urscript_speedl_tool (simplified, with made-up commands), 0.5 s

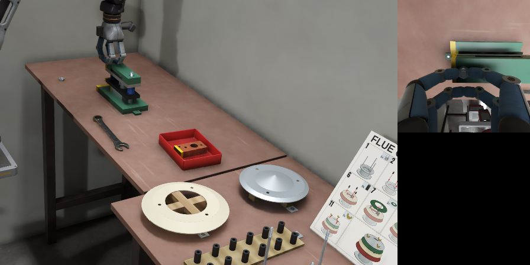R -241 672 1794, -1 100 0, 58 1 -81, 13, tips 19 -14 130, 18 15 130, -18 5 128, -18 -5 128. Camera 1650, 5 45 89, 99 -10 0

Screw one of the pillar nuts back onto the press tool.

speedl(in_tool([0.009, -0.023, 0.000, 0.00, 0.01, 1.34]), a=5)
rq_move(255)
set_thumb([0.000, 0.000, 0.003])
set_index([0.000, 0.003, 0.003])
set_middle([0.000, 0.001, 0.002])
set_ring([0.000, 0.001, 0.003])
